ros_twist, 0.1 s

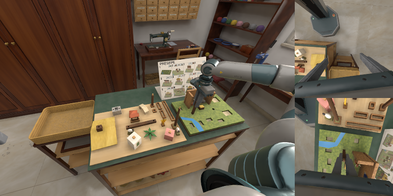R 463 -562 920, -1 -1 -100, 98 -22 0, 13. L 462 317 1150, 0 0 -100, 0 100 0, 128. Base. Head -27 41. Camera 129 -39 1451, 67 -34 -66, -45 -89 0

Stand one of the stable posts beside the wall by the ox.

right_twist: {linear: {x: 0.001, y: 0.000, z: -0.026}, angular: {x: 0.00, y: 0.00, z: 0.00}}
right_gripper: {position: 0.000}
left_twist: {linear: {x: 0.000, y: 0.000, z: 0.000}, angular: {x: 0.00, y: 0.00, z: 0.00}}
left_gripper: {position: 0.128}
cmd_vel: {linear: {x: 0.000, y: 0.000}, angular: {z: 0.00}}
head: {pan: 0.00, tilt: 0.00}
